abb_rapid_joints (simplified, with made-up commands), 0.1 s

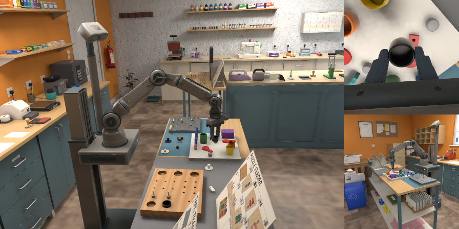R joints -11 46 -18 74 15 62 35, 681 4 123, 0 0 -100, -70 -72 0, 38. Torso joints 532. Base. Camera 592 -1512 814, -10 94 -34, 99 9 -4
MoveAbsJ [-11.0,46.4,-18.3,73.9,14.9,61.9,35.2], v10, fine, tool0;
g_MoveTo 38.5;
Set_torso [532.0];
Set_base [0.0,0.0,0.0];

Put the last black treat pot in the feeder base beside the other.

MoveAbsJ [-7.7,42.8,-18.7,80.9,14.4,58.8,30.6], v400, fine, tool0;
g_MoveTo 28.7;
